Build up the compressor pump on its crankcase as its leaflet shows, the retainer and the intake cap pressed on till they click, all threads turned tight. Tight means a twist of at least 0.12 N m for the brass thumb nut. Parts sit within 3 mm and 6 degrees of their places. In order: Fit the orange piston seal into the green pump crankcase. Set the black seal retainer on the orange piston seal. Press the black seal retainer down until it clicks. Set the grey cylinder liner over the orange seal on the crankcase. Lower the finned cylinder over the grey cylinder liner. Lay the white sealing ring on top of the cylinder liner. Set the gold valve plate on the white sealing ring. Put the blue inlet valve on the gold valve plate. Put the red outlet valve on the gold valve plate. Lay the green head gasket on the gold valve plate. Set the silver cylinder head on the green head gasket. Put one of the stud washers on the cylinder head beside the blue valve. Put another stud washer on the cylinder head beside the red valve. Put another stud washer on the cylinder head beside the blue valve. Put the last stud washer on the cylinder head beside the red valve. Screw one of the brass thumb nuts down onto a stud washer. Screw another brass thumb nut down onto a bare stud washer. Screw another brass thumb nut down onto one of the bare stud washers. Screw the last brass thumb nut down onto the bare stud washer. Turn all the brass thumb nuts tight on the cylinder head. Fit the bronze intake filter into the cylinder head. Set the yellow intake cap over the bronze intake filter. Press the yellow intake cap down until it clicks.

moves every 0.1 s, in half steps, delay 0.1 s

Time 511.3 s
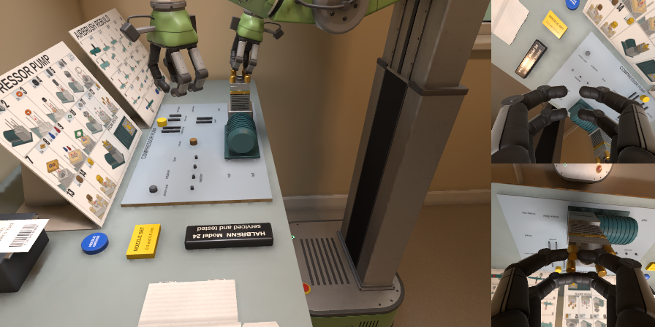C533 R495570475473596498506500400010t520487630i518513630m482505629r482495629e573529520 L468557400500600500431500573015t519515631i518484631m482485630r482515630e540519411

R500500511500556500500
R500500511502554501500
R500500511502556501500
R502500512500556500500
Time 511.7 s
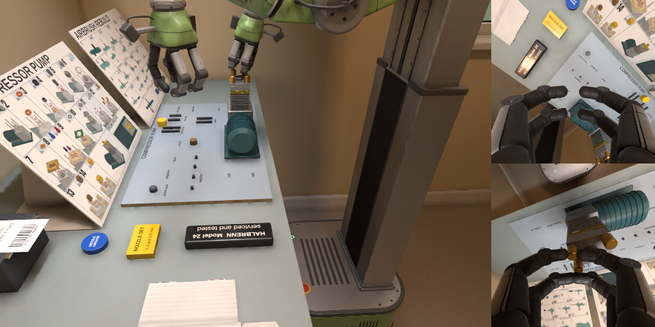C533 R496570477474596509468500405010t520487630i518513630m482505629r482495629e569529518 L468557400500600500431500573015t519515631i518484631m482485630r482515630e540519411

R502500512500552500500
R503502508500534500500
hold
hold
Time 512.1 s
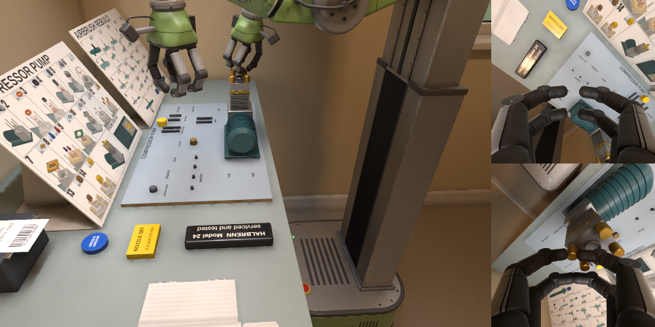C533 R496570478477596516441500419010t520487631i518512630m482505629r482495629e567529516 L467558400500600500431500573015t519515631i518484631m482485630r482515630e540519411

hold
Rt498519485i501472479m500475479
hold
Ri501472480
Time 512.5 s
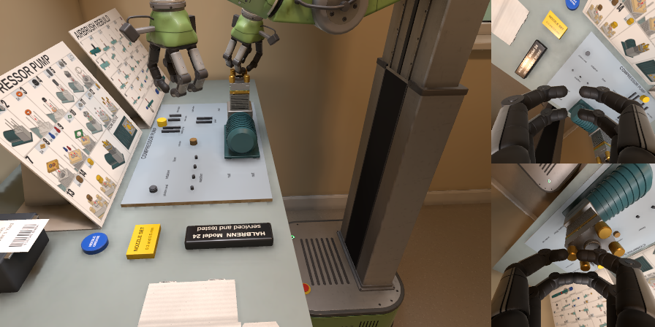C533 R496570478478596516441500419010t518486631i518512630m482505629r482495629e567529516 L467557400500600500431500573015t519515631i518484631m482485630r482515630e540519411

R500500506t500520485i501472480
hold
hold
hold
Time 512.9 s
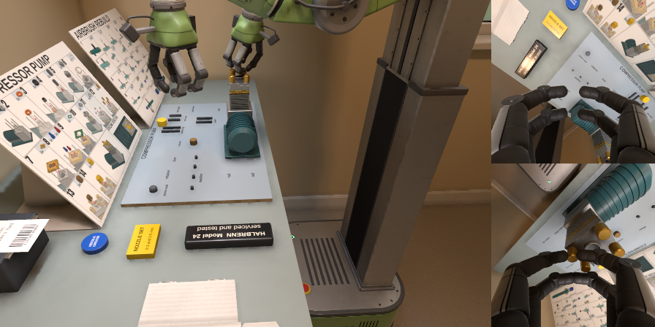C533 R496570478478596516441500420010t517486631i518512630m482505629r482495629e567530517 L468557400500600500431500573015t519515631i518484631m482485630r482515630e540519411

R501500507500524500500
R505500509500544500500
R505500509500534500500
R503500508500514500500
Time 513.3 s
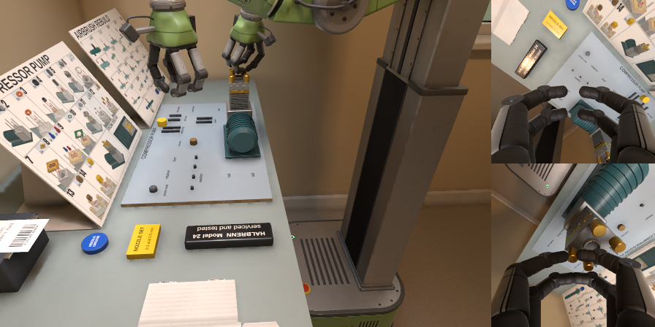C533 R497570479481596520425499433009t516487632i518512630m482505629r482495629e565529515 L467558400500600500431500573015t519515631i518484631m482485630r482515630e540519411

hold
Rt502520483
hold
hold
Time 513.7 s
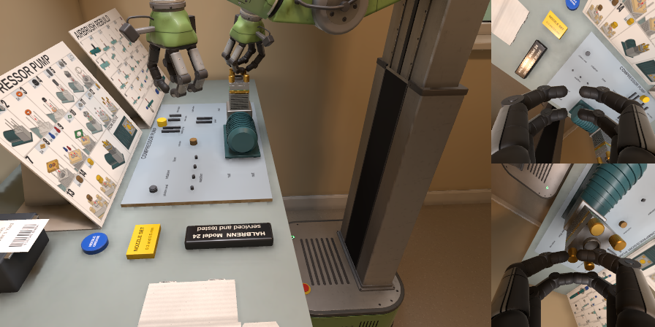C533 R497570479481596520425499434009t517487632i518512631m482505629r482495629e565529515 L467557400500600500431500573015t519515631i518484631m482485630r482515630e540519411

hold
hold
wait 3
Rt500510493i500484491m500486491r500514491
R501500503501500498500t499500500i500499500m500499500r500501500
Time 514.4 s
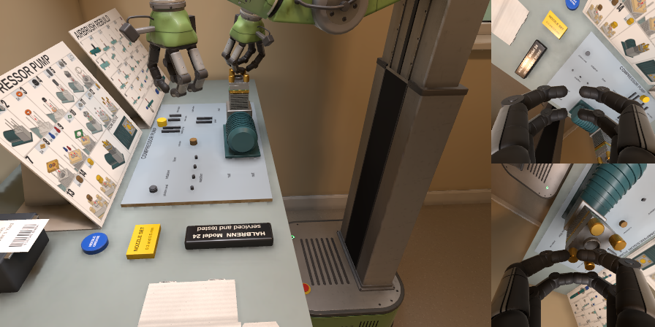C533 R497570479481596520424499435008t518488631i518513631m482505629r482495629e565529515 L467557400500600500431500573015t519515631i518484631m482485630r482515630e540519411

R501500503501502498500t500499500i500501500m500501500r500499500
R501498503t500498500i500502500m500501500r500499500
R501488503t500497500i500503500m500501499r500499499
R502478501500494500500t500495500i500505500m500506500r500494500
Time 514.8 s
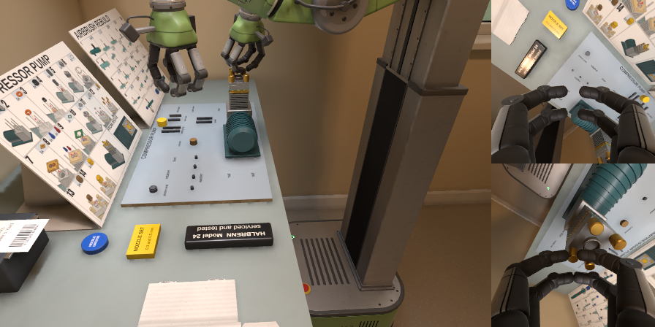C533 R496569480482596521424500435011t518486631i518514631m482507630r482493630e565529514 L467557400500600500431500573015t519515631i518484631m482485630r482515630e540519411

R503474499500474496500t500494500i500507500m500510500r500490500
R503476497498450490500t500497500i500504500r500490501
R501486492495424487500i500501500m500506501
R499494491495404487500
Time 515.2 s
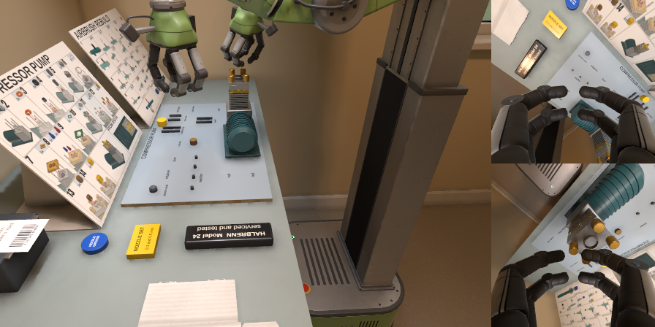C533 R496565478482598513449502414021t518482631i518519631m482516630r482483630e566526515 L467557400500600500431500573015t519515631i518484631m482485630r482515630e540519411

R499498491493392491500
R500500489493390495500m500501500
R502500490493390501500
R500498489491392505500e520490508
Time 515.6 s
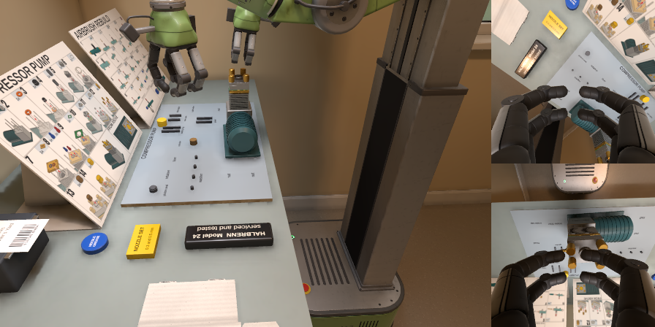C533 R496565476483598495525499403020t518482631i518518631m482518631r482482630e570526517 L467557400500600500431500573015t519515631i518484631m482485630r482515630e540519411

R502500490492394510500e521490507
R500502489492402514500e518494503
R501512492495430513500
R502520496497462507500
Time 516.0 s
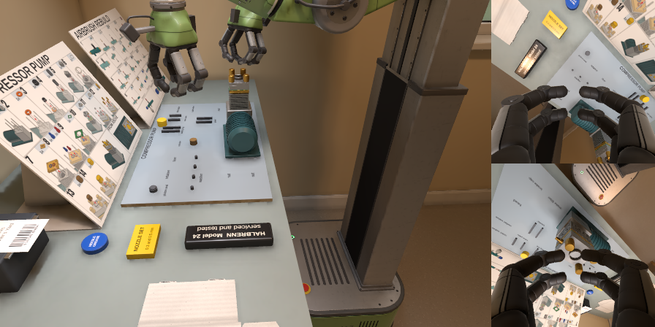C533 R496566473485596478579499439020t518482631i518518631m482518631r482482630e573525518 L467557400500600500431500573015t519515631i518484631m482485630r482515630e540519411

R503524499498484504500
R502522501
R502512501
hold
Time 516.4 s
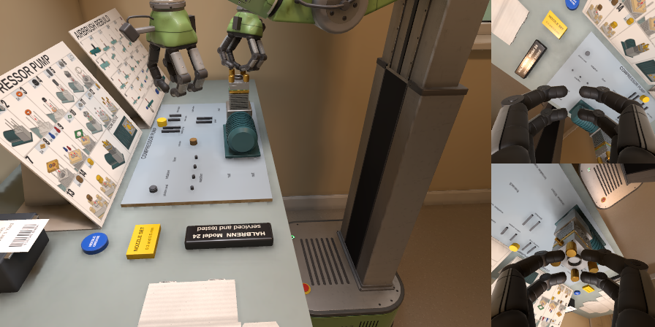C533 R496570473485596477584500445020t518482631i518518631m482518631r482482630e574526519 L467557400500600500431500573015t519515631i518484631m482485630r482515630e540519411

R502500501
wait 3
R501498503t500505500i500495500m500495500r500505500
R502498505
R503498503500502500500t500505500i500495500m500495500
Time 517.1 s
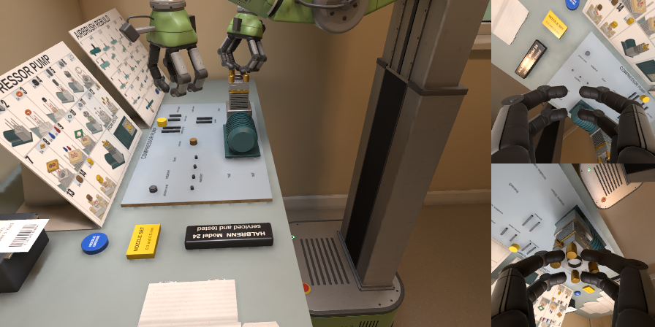C533 R496570473485596477584500445016t518484631i518516631m482516631r482484630e574526519 L467557400500600500431500573015t519515631i518484631m482485630r482515630e540519411

Rt500499499i500495500m500495500r500505500
Ri500500499m500495500r500505500
R502500501500502500500i500500499m500495500
Rm500495500r500505500
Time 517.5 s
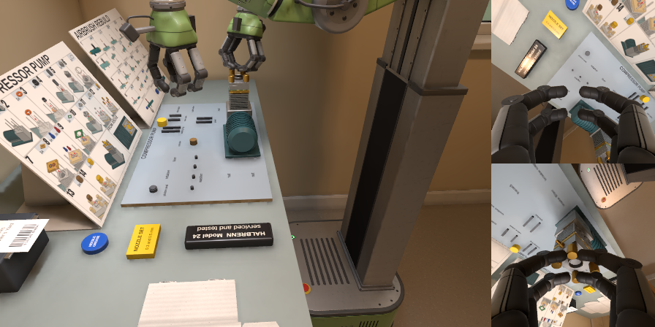C533 R496570473485596477583500444014t518484631i518514631m482510631r482490630e574526519 L467557400500600500431500573015t519515631i518484631m482485630r482515630e540519411

R502500501500504500500m500495500r500505500
R499498502500522500500r500505500
R498498506500542500500t500509496i500489494m500490493r500510493
R495498507500552500500t500516491i500478486m500480484r500519485
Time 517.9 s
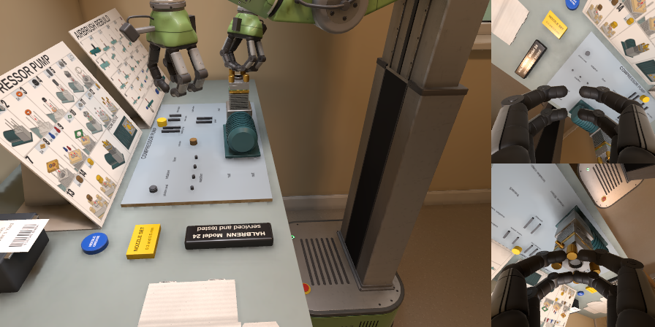C533 R495570474483596479576499435014t518484630i518514630m482506631r482494631e575526519 L467557400500600500431500573015t519515631i518484631m482485630r482515630e540519411

R497500507500554500500t500520487i500472479m500474476r500525477
R497500507499554502500t501518488i500473480m500475479r500524480
R497500507499554502500t501519487i500472479m500474479r500525480
R497500507500554500500i500471479
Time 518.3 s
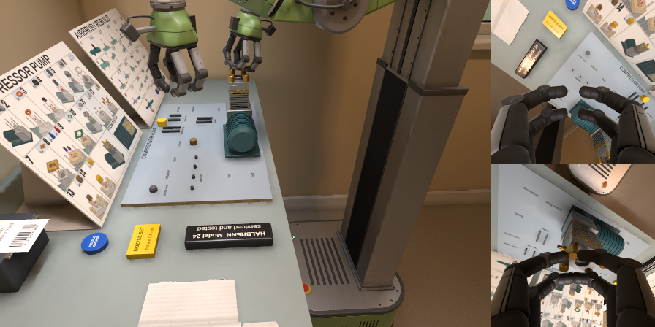C533 R494570475475596487547500411010t518487630i518513630m482505629r482495629e575528520 L468557400500600500431500573015t519515631i518484631m482485630r482515630e540519411

R499502508500556500500
R497502507500556500500
R496502509500556500500
R500502511500554500500
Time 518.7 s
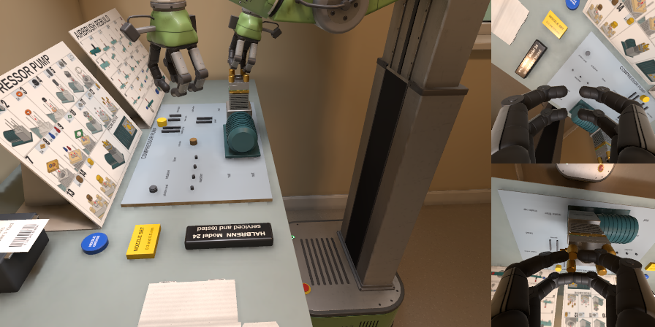C533 R494570477472596497509500400010t517487631i518513630m482505630r482494629e573529520 L468557400500600500431500573015t519515631i518484631m482485630r482515630e540519411

R500502511500554500500
R500504511500556500500
R502504512500556500500e483496489
R504504512500556500500e485494489
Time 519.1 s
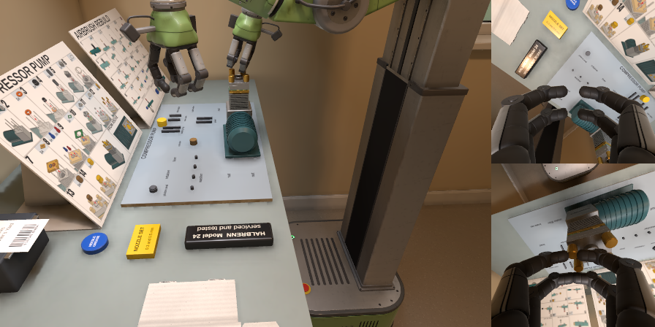C533 R494570479473596508470499404010t517487631i518513630m482505630r482494629e570529518 L468557400500600500431500573015t519515631i518484631m482485630r482515630e540519411

R504504510500552500500
R503504508500534500500
hold
Rt501519484
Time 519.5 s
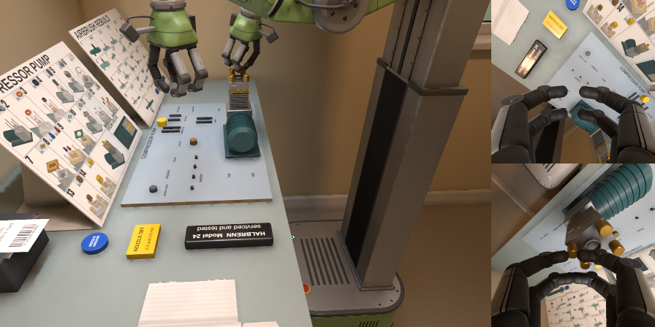C533 R494570480477596515444499417010t517487631i518513630m482505630r482494629e568528517 L468557400500600500431500573015t519515631i518484631m482485630r482515630e540519411

hold
hold
Rt502520485i499472480
hold
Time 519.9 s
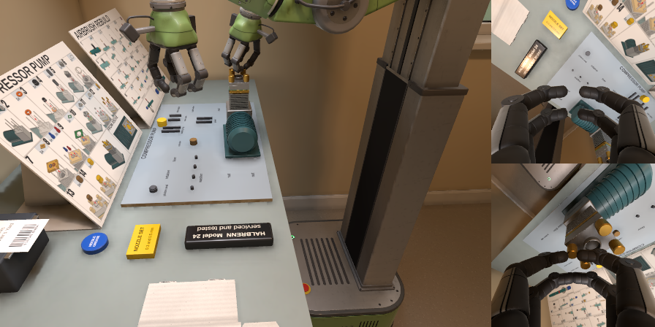C533 R494570480477596515444499417010t517486631i518513630m482505630r482494629e568529517 L467557400500600500431500573015t519515631i518484631m482485630r482515630e540519411

R502504505
R504504506501504498500
R506506507501526498500
R508506508500544500500
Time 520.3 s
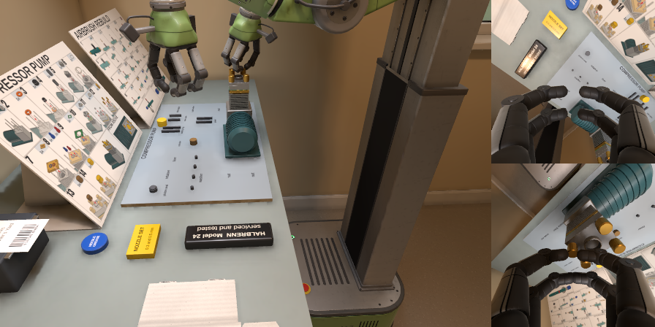C533 R494570480478596515442499419010t520487631i518513630m482505630r482494629e567528516 L467557400500600500431500573015t519515631i518484631m482485630r482515630e540519411

R506504507500536500500
R504506506
hold
hold
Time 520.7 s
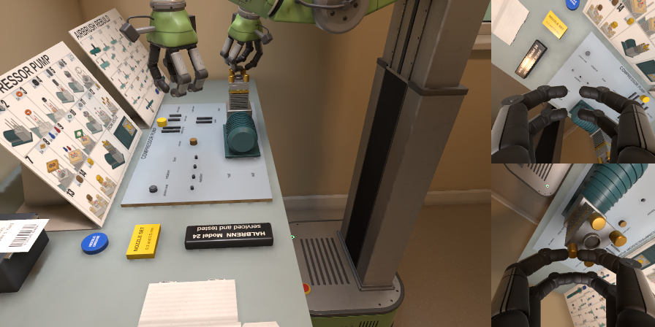C533 R495570481481596519427499432010t520487630i518513630m482505630r482494629e566528515 L468557400500600500431500573015t519515631i518484631m482485630r482515630e540519411

hold
R501500503500500500500 L501494503
hold
hold
hold
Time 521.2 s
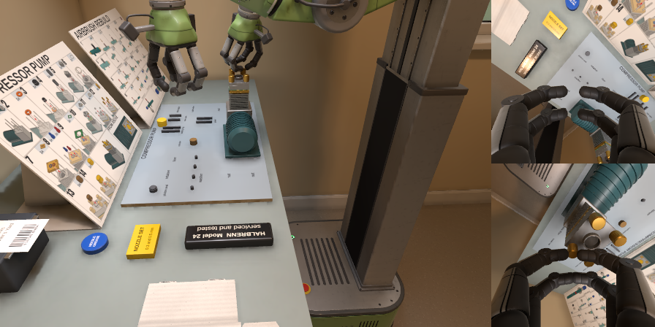C533 R495570481481596519427499432010t520487630i518513630m482505630r482494629e566528515 L467557400500600500431500573015t519515631i518484631m482485630r482515630e540519411

R502500501 L502492501
hold
Rm500475479r500525480
Rm500476479r500524480
Rt498515490i500478487m500483486r500517487
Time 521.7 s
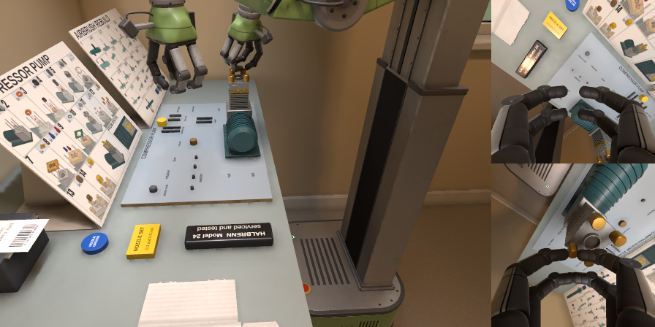C533 R495570481481596519427499432010t520487630i518513630m482505630r482494629e566528515 L467556400500600500431500573015t519515631i518484631m482485630r482515630e540518411

R503502503500502500500t499504498i500493497m500496497r500504497
R501504507502504501500t500499500i500501500m500503500r500497500
Rm500504500r500496500
R500502504t501497500i500502500m500505500r500495500
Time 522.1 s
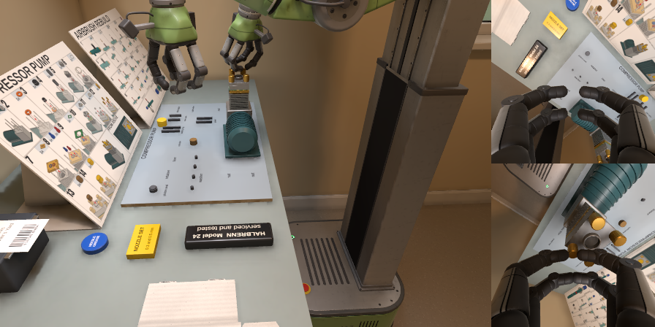C533 R495570481481596520426499433010t519487630i518513630m482506630r482493629e566528515 L468556400500600500431500573015t519515631i518484631m482485630r482515630e540518411

R500490504t500496500i500503500
R501480503501494498500t500493500i500506500m500507500r500492500
R500474494498474495500t499496500i500504500m500510501r500491501 L504498502
R497476481498450490500t499499500i500502500
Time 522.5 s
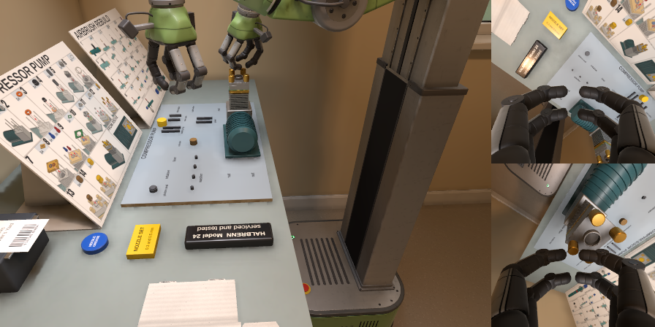C533 R495567481481596520428500430020t520481630i518517630m482512630r482486629e565527515 L467556400500600500431500573015t519515631i518484631m482485630r482515630e540518411

R491486468496424488500m500505501r500496501
R488496460495402487500
R485498457493392491500
R485498457493388497500
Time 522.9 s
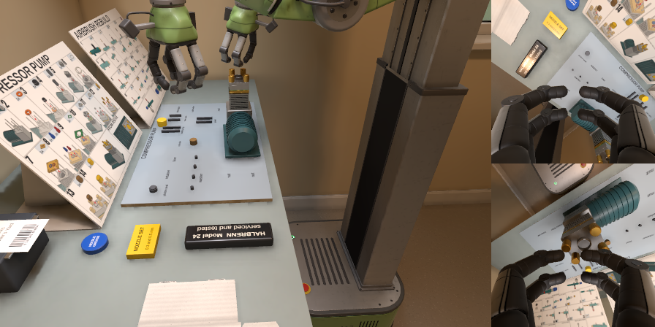C533 R493565474483598506479502402021t519482630i518518630m482519631r482481630e563525513 L468556400500600500431500573015t519515631i518484631m482485630r482515630e540518411

R485500459493388501500m500499500r500501500e494492498
R486500460491390505500
R488498460491396511500
R489500463492406514500
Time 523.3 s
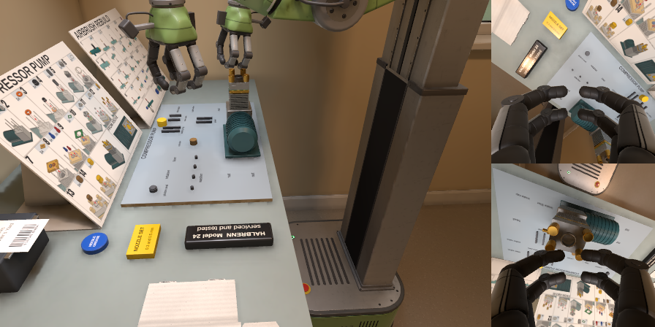C533 R489565464484598487555498417021t519482630i518518630m482518631r482482630e562524513 L467556400500600500431500573015t519515631i518484631m482485630r482515630e540518411

R493512475494436510500
R498522488495468507500
R501524498
R502520501499498502500
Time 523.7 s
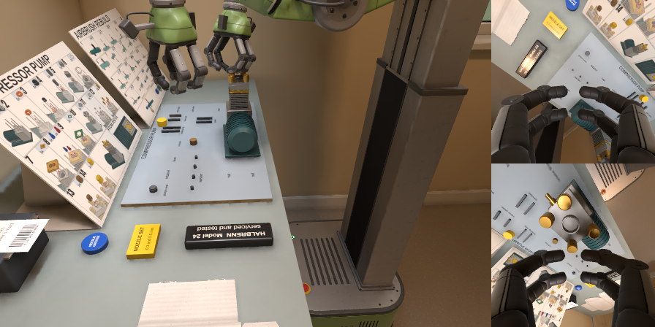C533 R488568459485596477584499445021t519482630i518518630m482518631r482482630e562526513 L467556400500600500431500573015t519515631i518484631m482485630r482515630e540518411

R502512501
hold
hold
hold
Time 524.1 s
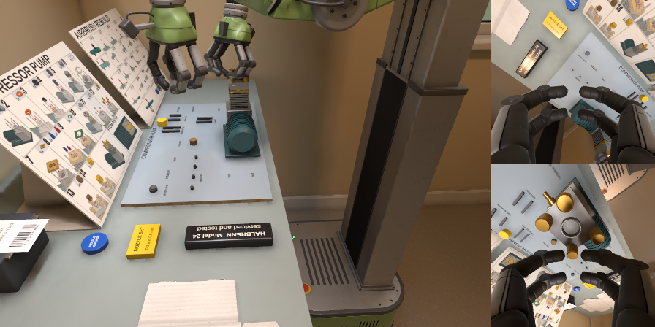C533 R488570459485596477584500445021t519482630i518518630m482518631r482482630e562526513 L467556400500600500431500573015t519515631i518484631m482485630r482515630e540518411

hold
Rt500503500i500497500m500497500r500503500
Rt500505500i500495500m500495500r500504500
Rm500495500r500504500
R502500501500502500500t500504500i500495500m500495500r500504500
Rt500498500i500495500m500495500r500504500
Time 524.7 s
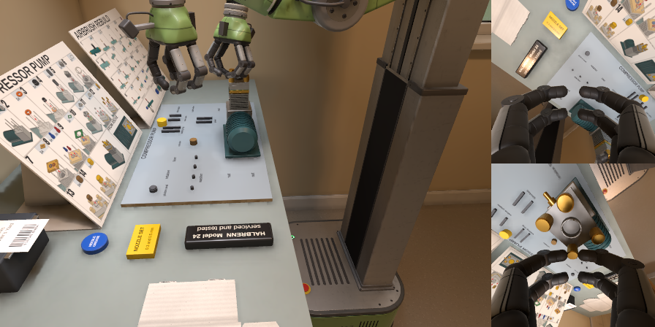C533 R488570459485596477583500445013t519486631i518514630m482513631r482486630e562526513 L467556400500600500431500573015t519515631i518484631m482485630r482515630e540518411

Ri500501500m500495500r500504500
R502500501500502500500i500501500m500495500r500504501
R502500501500506500500m500495500r500504501
R499498502500522500500m500495500r500505500
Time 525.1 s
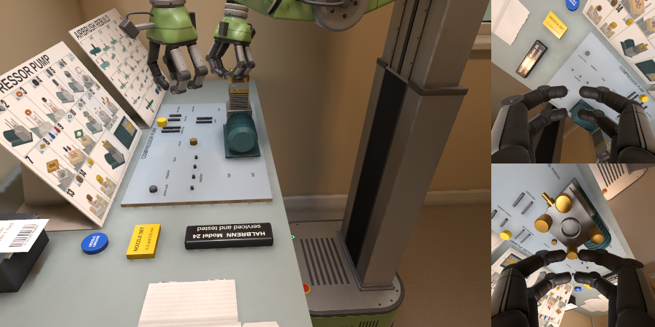C533 R488571459485596477582499443015t519483631i518515631m482507631r482491631e562527513 L468556400500600500431500573015t519515631i518484631m482485630r482515630e540518411

R496498505499540502500r500505500
R495498507499552502500t500509496i500488494m500490493r500511493
R499500508500554500500t500516491i500478486m500480484r500520484
R499498508500554500500t500520487i500472479m500474476r500526476
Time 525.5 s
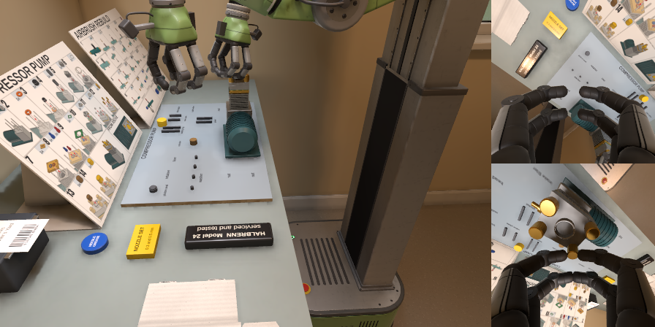C533 R487570461478596483559500419010t519487629i518513630m482504630r482494630e563528513 L467556400500600500431500573015t519515631i518484631m482485630r482515630e540518411

R499500508500554500500m500475478r500525478
R499500508500556500500t500519488i500471479m500474479r500526479
R497498507500554500500
R499500508500554500500
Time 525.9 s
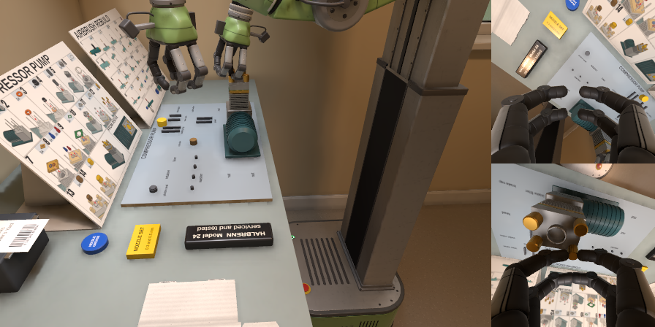C533 R486570462473596493524500403010t519487630i518513631m482504629r482494630e562529512 L468556400500600500431500573015t519515631i518484631m482485630r482515630e540518411

R499500508500556500500t499519487i500471478
R499500508500556500500e489494489
R501502509500556500500
R501502509500554500500
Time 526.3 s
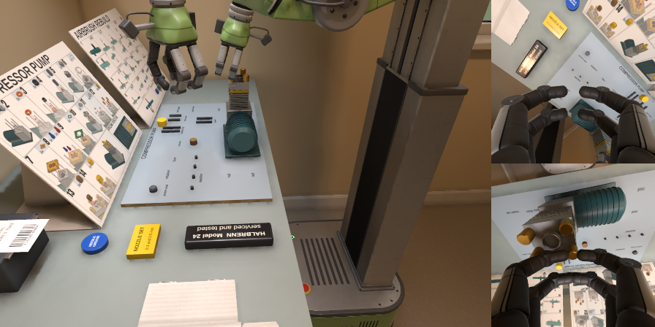C533 R486570464473596504484500401010t518487631i518513630m482504629r482494630e560528510 L468556400500600500431500573015t519515631i518484631m482485630r482515630e540518411

R500502511500554500500
R502502512500556500500
R502502510500552500500t501519484
R503502508500534500500
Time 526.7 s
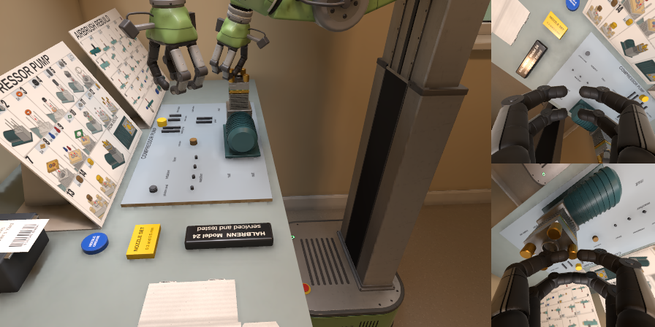C533 R487570465476596514449500414010t518487631i518513630m482504629r482494630e557528508 L467556400500600500431500573015t519515631i518484631m482485630r482515630e540518411

hold
hold
hold
Rt498520486i500472479
hold
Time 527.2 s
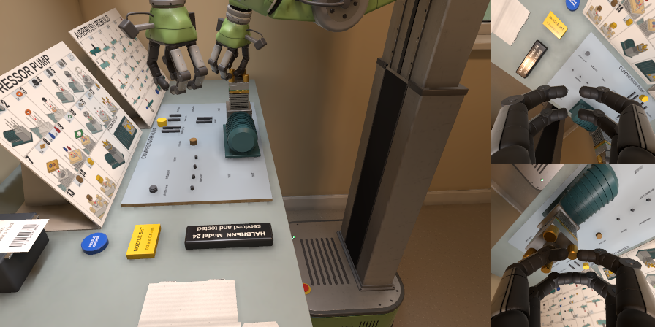C533 R487570466477596515444500417010t520486630i518513630m482504629r482494630e557528507 L467556400500600500431500573015t519515631i518484631m482485630r482515630e540518411

hold
hold
R501502509500524500500
R502502510500546500500
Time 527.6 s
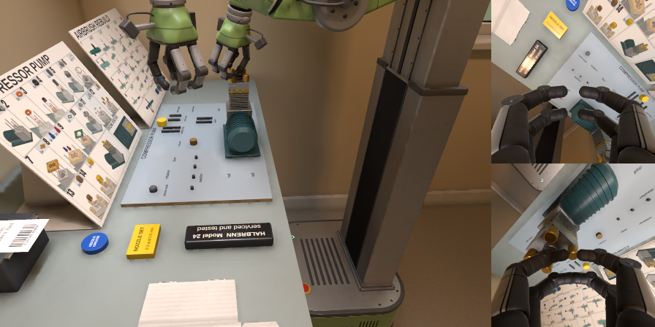C533 R487570466478596515442500418010t519487631i518513631m482504629r482494630e556528506 L468556400500600500431500573015t519515631i518484631m482485630r482515630e540518411

R502502510502536501500
R501502509500514500500
hold
Rt500520483
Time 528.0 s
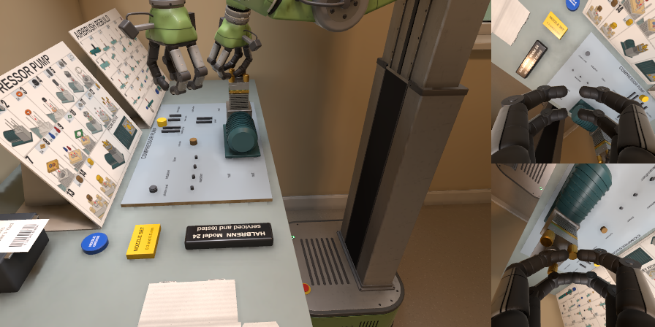C533 R488570466481596520427500432010t518487632i518513631m482504629r482494630e555527505 L467556400500600500431500573015t519515631i518484631m482485630r482515630e540518411

hold
hold
R501500503 L501494503
hold
hold
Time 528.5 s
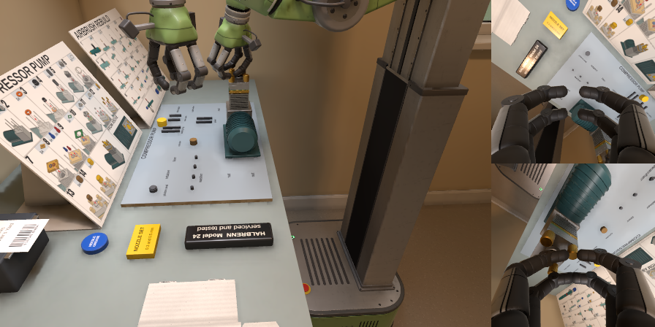C533 R488570466481596520427500432010t518487632i518513631m482504629r482494630e555527505 L467556400500600500431500573015t519515631i518484631m482485630r482515630e540518411

hold
R502498501 L502494501
hold
Rm500475479r500526479
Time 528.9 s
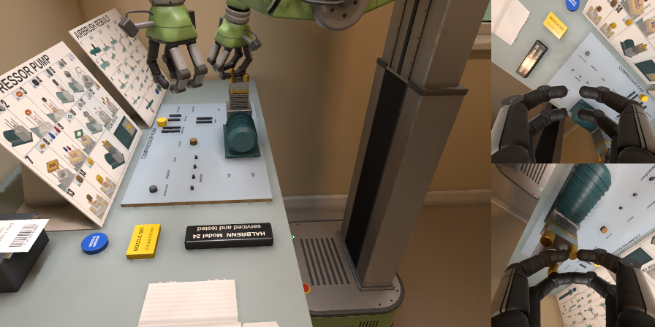C533 R488570466481596520427500432010t518487632i518513631m482504629r482494630e555527505 L467555400500600500431500573015t519515631i518484631m482485630r482515630e540517411

Ri500472479m500476478r500525478
R501500503t500515488i500479487m500483486r500518486
R500500504500502500500t500505497i500493497m500496497r500504497
R500502506t500499500i500500501m500503500r500497500
Rt500498500i500501500m500504500r500495500
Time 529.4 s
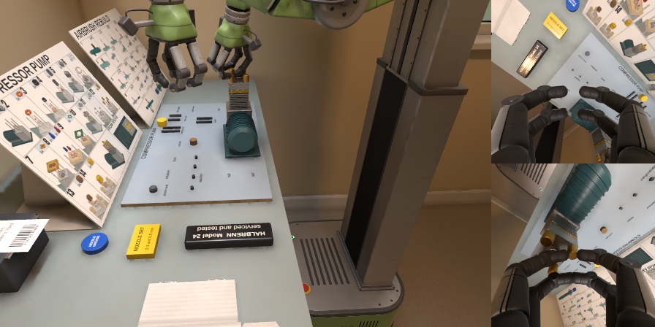C533 R488570466481596520427500432010t518487632i518513631m482504629r482493630e555527505 L468555400500600500431500573015t519515631i518484631m482485630r482515630e540517411

R500500506500502500500t500498500i500502500m500505500r500495500
R502490505t500497500i500503500
R502480505500494500500t500494500i500507500m500508501r500493501
R502474505500472496500t500496499i500507500m500511501r500492501
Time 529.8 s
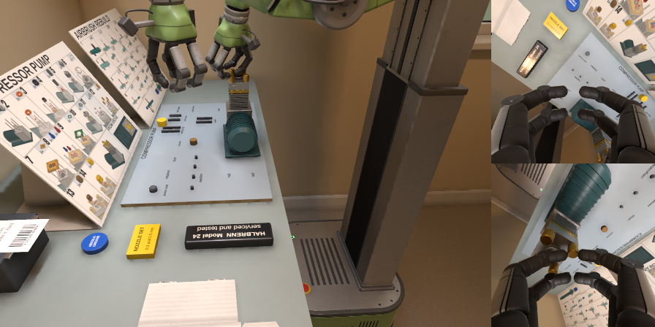C533 R487569467482596520426500433015t518484632i518515631m482509629r482488630e555527505 L467555400500600500431500573015t519515631i518484631m482485630r482515630e540517411

R504476506498448490500t500498499i500504500m500509501
R504484510496422488500t500501499i500499500 L504498502
R503494514495404487500r500499500
R502500516495396491500
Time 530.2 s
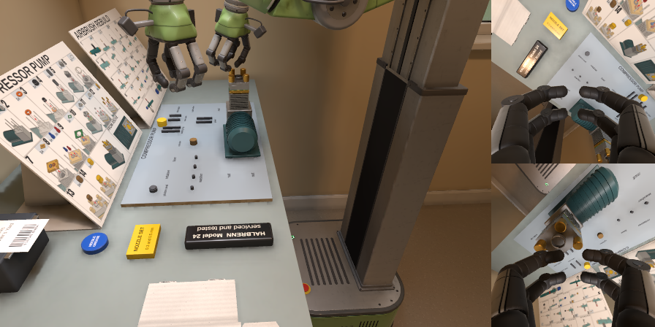C533 R488565468482598510461502408022t518481631i518520631m482519631r482481631e558525509 L467555400500600500431500573015t519515631i518484631m482485630r482515630e540517411

R502500516493392495500
R503500514493392501500m500499500r500501500e528490522
R503498514493392506500
R505500513494396510500
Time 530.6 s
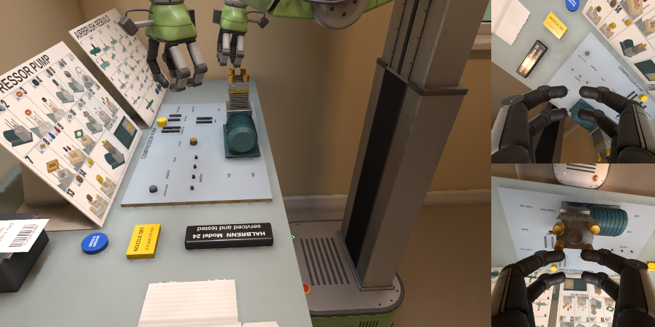C533 R488565471483598491537498407020t518482631i518518631m482519631r482481631e564523514 L467555400500600500431500573015t519515631i518484631m482485630r482515630e540517411

R504502512493406512500
R501512509495434511500
R502522505497464507500 L502498501
R504526502498486504500
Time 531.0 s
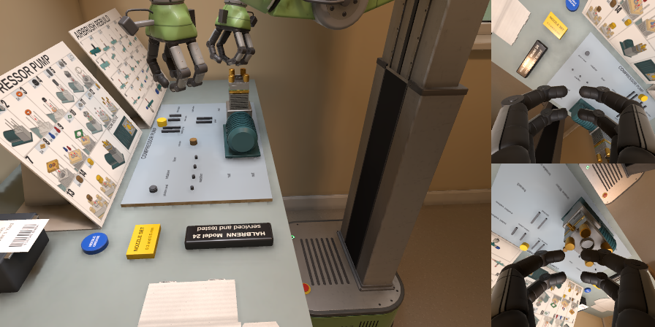C533 R488567473485596478582499442020t518482631i518518631m482518631r482482631e567524515 L467555400500600500431500573015t519515631i518484631m482485630r482515630e540517411

R502522501
hold
R504504502
R504500502
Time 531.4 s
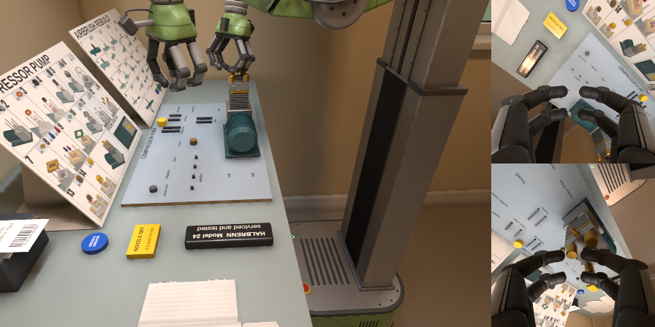C533 R488570472485596477584500445020t518482631i518518631m482518631r482482631e568525516 L467555400500600500431500573015t519515631i518484631m482485630r482515630e540517411

hold
hold
Rt500503500i500496500m500497500r500503500
Rt500505500i500495500m500495500r500505500
R501498503500502500500i500495500m500495500r500505500
